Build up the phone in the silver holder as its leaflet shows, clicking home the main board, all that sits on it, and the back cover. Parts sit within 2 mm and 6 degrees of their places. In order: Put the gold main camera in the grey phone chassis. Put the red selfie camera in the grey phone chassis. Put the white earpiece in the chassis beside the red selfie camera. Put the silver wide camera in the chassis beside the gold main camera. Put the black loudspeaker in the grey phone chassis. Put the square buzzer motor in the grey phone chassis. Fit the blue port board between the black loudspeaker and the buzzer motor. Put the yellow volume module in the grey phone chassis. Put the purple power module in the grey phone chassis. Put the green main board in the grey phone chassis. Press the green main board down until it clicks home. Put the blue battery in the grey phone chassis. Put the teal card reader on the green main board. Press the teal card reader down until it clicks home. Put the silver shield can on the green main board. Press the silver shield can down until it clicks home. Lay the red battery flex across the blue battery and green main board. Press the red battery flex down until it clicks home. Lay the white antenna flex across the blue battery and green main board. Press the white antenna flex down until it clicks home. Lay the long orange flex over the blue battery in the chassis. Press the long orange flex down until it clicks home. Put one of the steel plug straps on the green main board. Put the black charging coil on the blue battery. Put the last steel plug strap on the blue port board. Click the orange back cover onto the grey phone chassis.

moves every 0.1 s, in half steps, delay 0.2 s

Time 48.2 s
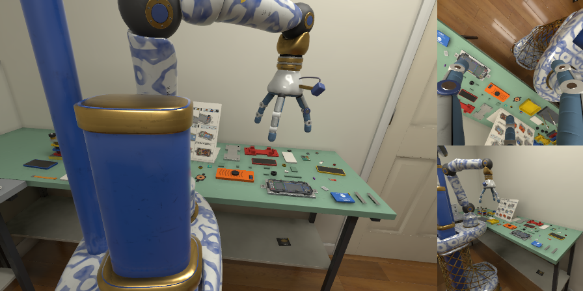C524 R542546390499600501400500493142t500418647i571541647m429541647e472487349

hold
R500494500
R500482500e500482500
R500466500e500464500
R500454500e500454500
R500446500e500456500
R500446500e500456500
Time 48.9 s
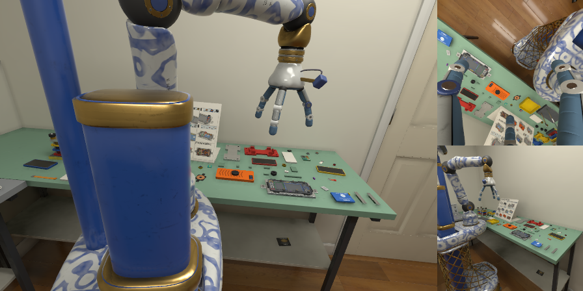C524 R542541390499600501400500492142t500418647i571541647m429541647e472483349

R500454500e500456500
R500458500e500456500
R500460500e500456500
R500466500e500456500
R500478500e500466500
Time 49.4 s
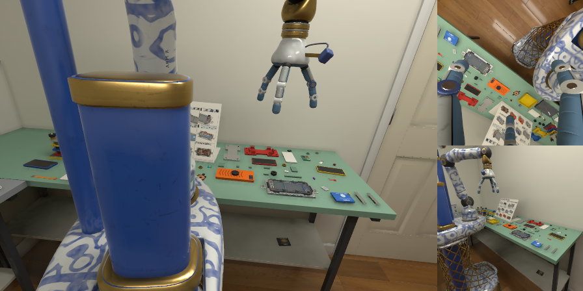C524 R542528390499600501400499492142t500418647i571541647m429541647e472472349

hold
hold
hold
hold
hold
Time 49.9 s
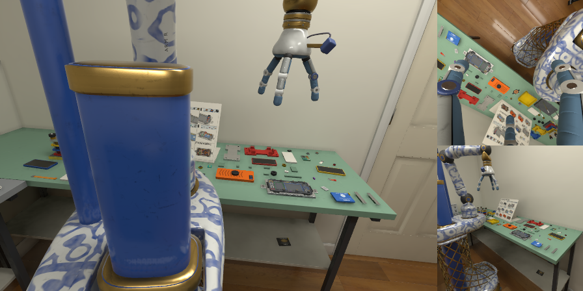C524 R542524390499600501400499493142t500418647i571541647m429541647e472465349

E508500
E531501
E558502
E576503
E572503
E548502
hold
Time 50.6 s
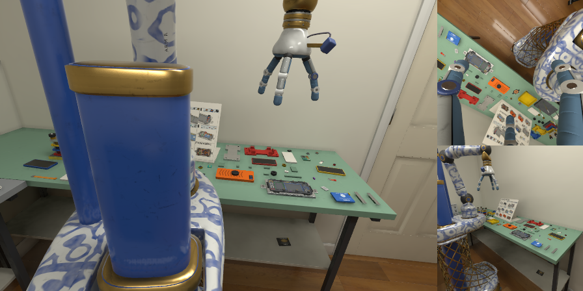C524 R542524390499600501400499493142t500418647i571541647m429541647e472465349

hold
hold
hold
hold
hold
hold
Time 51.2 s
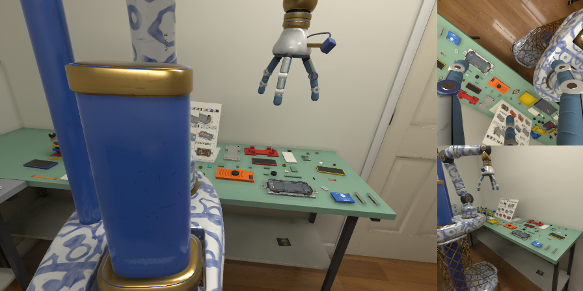C524 R542524390499600501400499493142t500418647i571541647m429541647e472465349

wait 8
R495484510500502500500t500503500i497499500m503499500
R486476521500504500500t500509500i493496500m507496500
R473506540500510500500t500512500i490494500m510494500
R462548555500516500500t500510500i491494500m509494500
R455572567500522500500t500507500i491495500m509495500
R449582570502528500500t500505500i491495500m509495500
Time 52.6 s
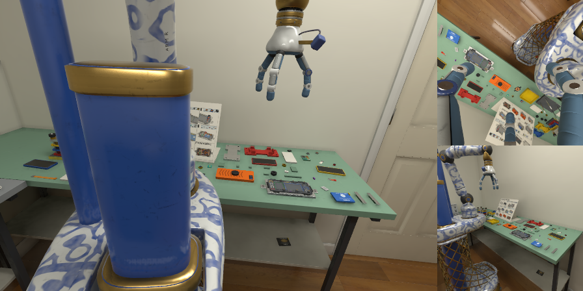C524 R538524396500600500400500498126t500429647i562536647m438536647e471465349

R449584572502532500500t500505500i491495500m509495500
R449584572502534500500t500506500i491495500m509495500
R449584572502536500500t500507500i491495500m509495500
R449584570502536500500t500508500i491494500m509494500
R449586570502538500500t500508499i490494498m510494498
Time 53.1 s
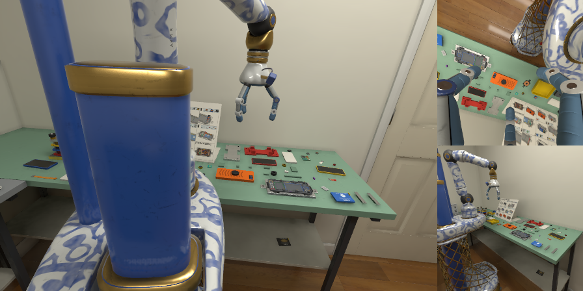C524 R525546415500600500403500525099t500439647i548528647m452528647e471463356

R451584573502540500500t500508500i490494494m510494494
R451584573502540500500t500508500i489494490m511494490
R451584571504540498500t500509499i489494488m511494488
R451584573504542498500t500511493i490495491m510495491
R449584572504540500500t500512490i491495496m509495496
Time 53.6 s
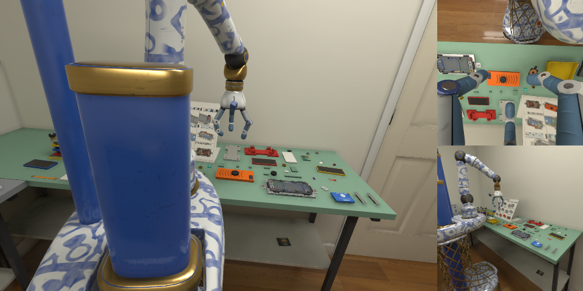C524 R512569434500600499418500558065t500452647i531518639m469518639e474461375

R451584573502538500500t500512488i492495499m508495499
R451584573502538500500t500511492i495497500m505497500
R451584573504536500500t500508496i496497500m504497500
R451584573504534500500t500506499
R453582569504528500500t500505500
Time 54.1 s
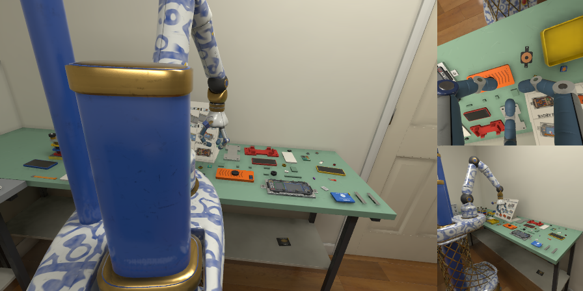C524 R498592453500600498444501583034t500471633i520511633m480511633e474466403

R457578565502524500500t500505500
R464572554502520500500t500502499i499500499m501500499
R475566540504516500500t500504498i495497497m505497497
R484558523504510500500t500502500i499500500m501500500
R495546510t500502500i497498499m503498499
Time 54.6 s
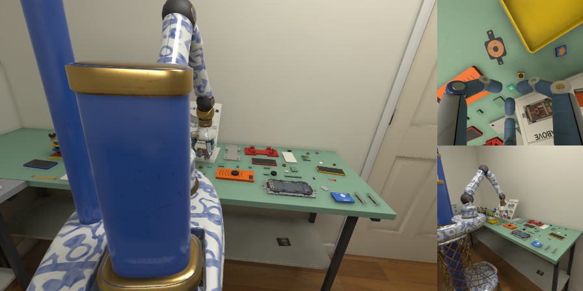C524 R487613468500600499465501594026t500478632i517510632m483510632e470480428

R500526504502502500500t500500501i502501501m498501501
hold
hold
hold
R490502503
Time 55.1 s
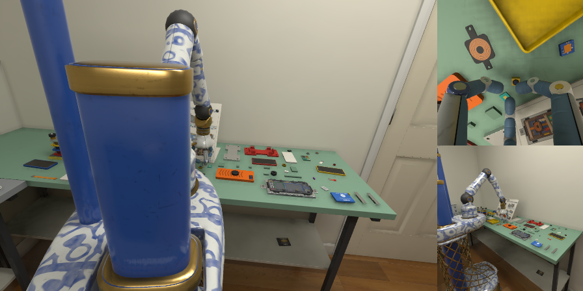C524 R486621471500600500468500595023t500480632i516509632m484509632e470486435

R479506507502502498500
R484504505
R494500502500500500500
R500500500
hold
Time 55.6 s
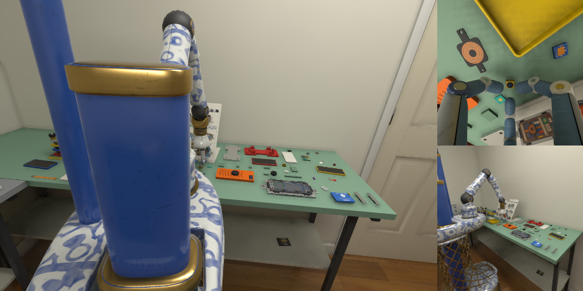C524 R483622471501600501469500595024t500480632i517509632m483509632e468487436

hold
R500504498
R500508498
R500510498500502500500
R500510500
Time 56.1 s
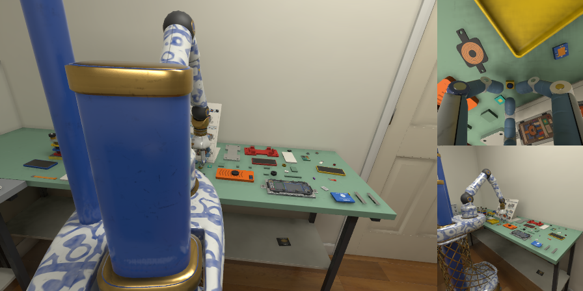C524 R483622471500600500469500595024t500480632i517509632m483509632e469487436

R500510500
R500510500
R500512500
R500512500
R500510500
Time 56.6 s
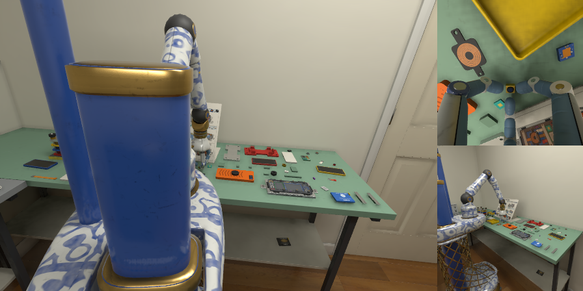C524 R483625471500600500470500595024t500480632i517509632m483509632e469489438

R500510500
R500510500
R500510500
R500510500
R500500500i501501501
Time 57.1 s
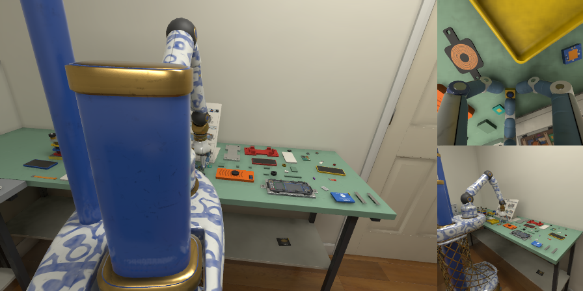C524 R483628471500600500470500595023t500480632i517509632m483509632e470491440

R500498500t500500501m499501501
hold
hold
hold
hold
R500496500
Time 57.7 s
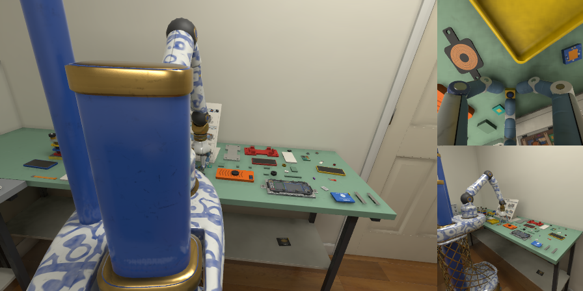C524 R483628471500600500470500595024t500480632i517510632m483510633e470491440

R500494500t500503500i498499501m502499500
R500494500t500505500i496498500m504497500
Rt500505500i495497500m504497500
Rt500504500i495497500m504497500
Rt500501500i498499500m502499500
Rt500501499i497498498m503499498
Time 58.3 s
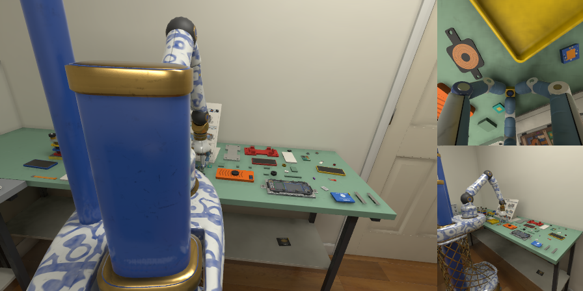C524 R483627471500600500470500595017t500484633i514508633m485508633e470490439

Rt500502498i496498497m504498497
hold
Ri497498497
Rt500501499
hold
R500498500
R500480500500498500500
R496460498500494500500
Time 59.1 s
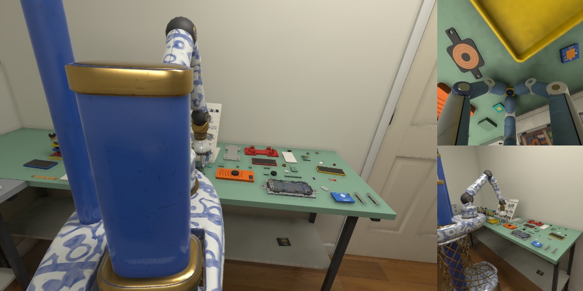C524 R483627471500600500470500595015t500485632i513508632m487507632e470490439

R481440491500482500500
R459430485498470502500
R434446475498460502500
R416470468498458500500
R416486468500464500500
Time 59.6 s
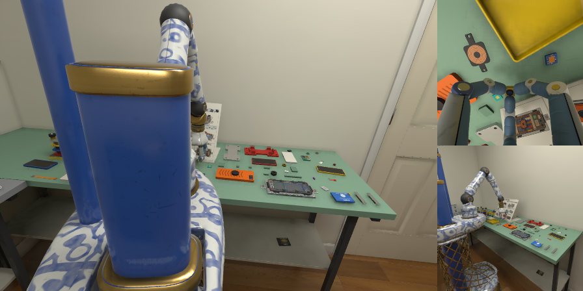C524 R478615470500600500458500591015t500484632i513507632m487507632e467482430

R430492473500474500500
R461496485
R484498495498496502500
hold
hold
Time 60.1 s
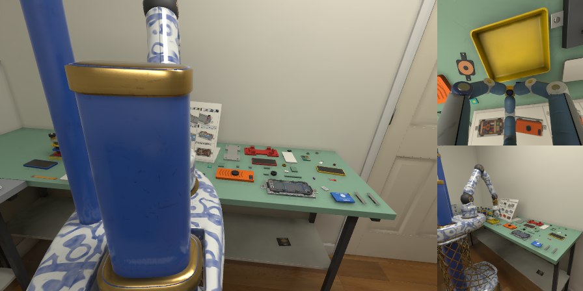C524 R460611462500600501435500576015t500484632i513507632m487507632e458477423

hold
B500497500
Rt500502499i498498499m502498499 B500493499
B500487498
B499482497
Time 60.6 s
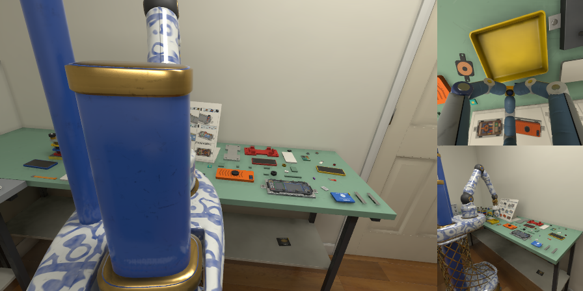C524 R460611462499600500435500576015t500484632i513507632m487507632e459477423

B499476497
B499471496
B500466495
B499462494
B499457494
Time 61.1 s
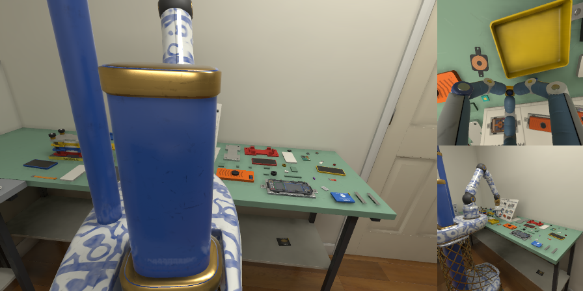C524 R472611463499600500435500576015t500484632i513507632m487507632e471477423

B499453494
B499449493
B498446492
B498444492
B499441492
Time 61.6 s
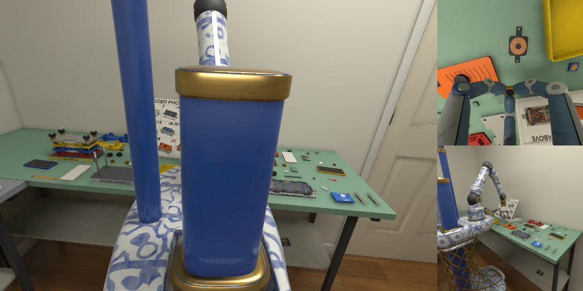C524 R498611464499600500437500578015t500484632i513507632m487507632e495477424

B499439492
B498437491
B498436491
B499436491
B499436491
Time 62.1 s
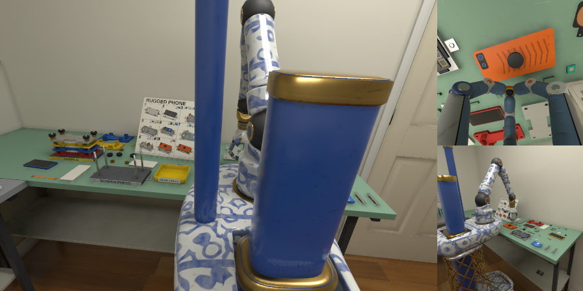C524 R532611464499600500440500580015t500484632i513507632m487507632e529477425

B498436491
B498438492
B498439492
B499441492
B499443492
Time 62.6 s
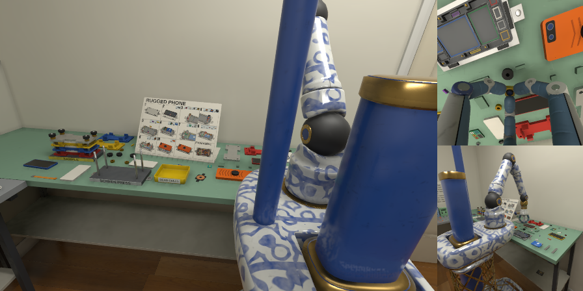C524 R570611463499600500442500582015t500484632i513507632m487507632e565477424

B498446492
B498449493
B499453493
B499457494
Rt500503498i499498499m501498499 B499461495
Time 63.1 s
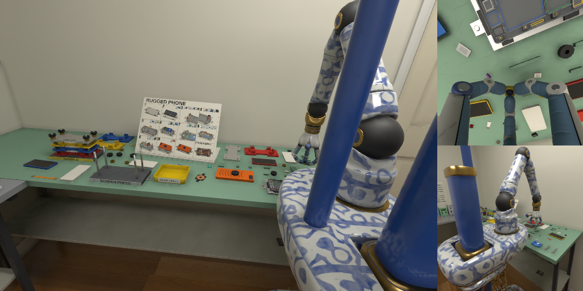C524 R602611462499600500445500583015t500484632i513507632m487507632e596477423

B499466495
B500472496
B500477497
B500481497
B499486498
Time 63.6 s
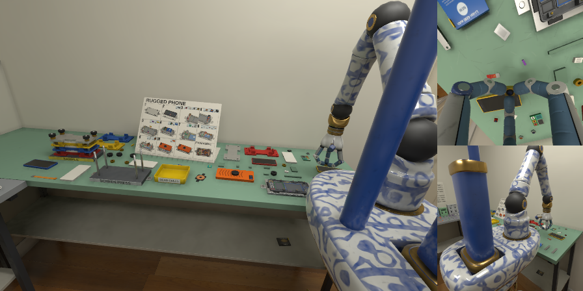C524 R624611460499600500446500584015t500485632i513507632m486506632e617477421

B499493499
hold
hold
hold
hold
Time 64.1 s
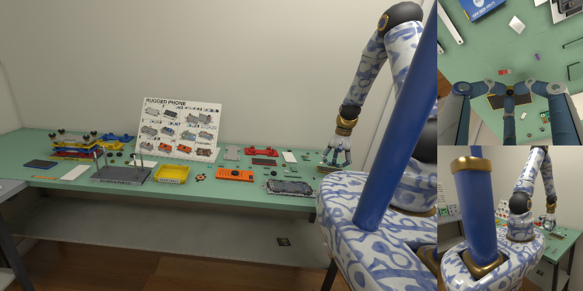C524 R630611459499600500447500585015t500485632i513507632m486506632e623477421

hold
R465500493500496500500
R428502484500492500500
R398502476500488500500
R386502475500484500500
